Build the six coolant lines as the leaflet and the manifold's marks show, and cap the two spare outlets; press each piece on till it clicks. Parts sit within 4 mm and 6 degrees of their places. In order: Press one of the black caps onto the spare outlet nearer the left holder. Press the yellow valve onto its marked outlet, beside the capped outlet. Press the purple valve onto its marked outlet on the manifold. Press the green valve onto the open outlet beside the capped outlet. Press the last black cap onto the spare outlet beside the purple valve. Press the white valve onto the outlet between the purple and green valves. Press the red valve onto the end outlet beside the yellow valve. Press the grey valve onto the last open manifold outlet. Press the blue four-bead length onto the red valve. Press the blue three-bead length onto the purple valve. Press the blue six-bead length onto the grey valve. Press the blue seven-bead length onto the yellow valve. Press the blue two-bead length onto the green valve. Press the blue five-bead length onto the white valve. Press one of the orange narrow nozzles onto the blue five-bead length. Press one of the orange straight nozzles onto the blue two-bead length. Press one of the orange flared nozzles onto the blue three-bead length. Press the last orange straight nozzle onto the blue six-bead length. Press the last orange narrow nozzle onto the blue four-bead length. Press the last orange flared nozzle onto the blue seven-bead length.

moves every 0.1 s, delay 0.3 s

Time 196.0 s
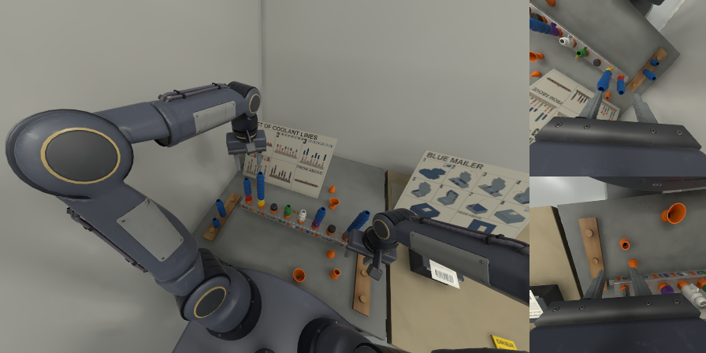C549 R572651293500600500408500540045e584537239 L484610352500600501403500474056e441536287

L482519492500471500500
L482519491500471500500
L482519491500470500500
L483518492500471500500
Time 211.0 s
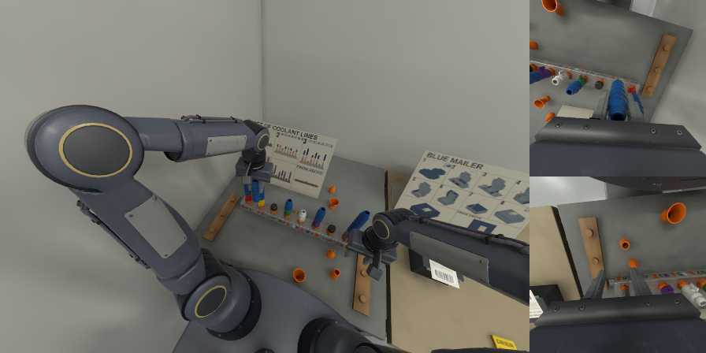C549 R572651293500600500408500540045e584537239 L496626344500600500404500528029e447536292

L549477493500504500500
L550482492500504500500
L548495492500504499500
L546509492500504499500
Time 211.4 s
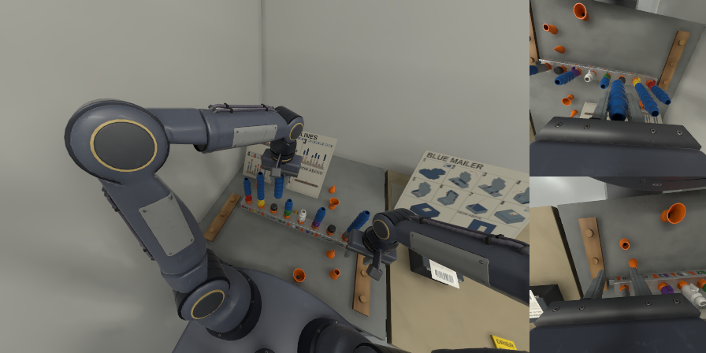C549 R572651293500600500408500540045e584537239 L517616341500600500406500535029e456536297

L534523494501503500500
L519531497501502500500
L507528498500501499500
L501519499
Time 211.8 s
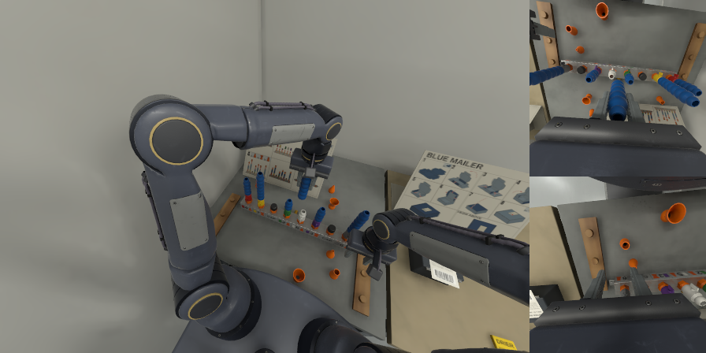C549 R572651293500600500408500540045e584537239 L535619338500600500408499539029e470538302

L499509499
hold
hold
hold
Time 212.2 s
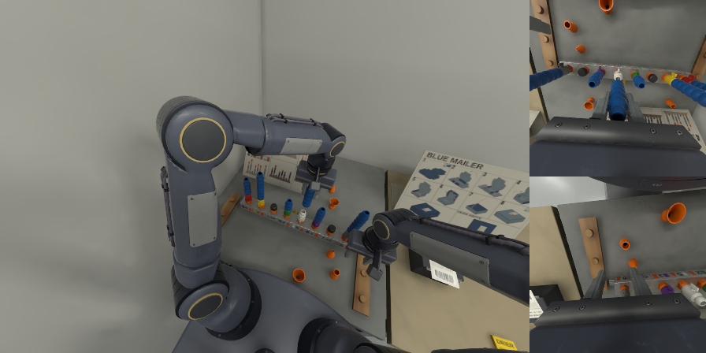C549 R572651293500600500408500540045e584537239 L538628338500600500408500540029e473539304

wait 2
L499512500
L499524500
L499529500
L499527499
L499521499
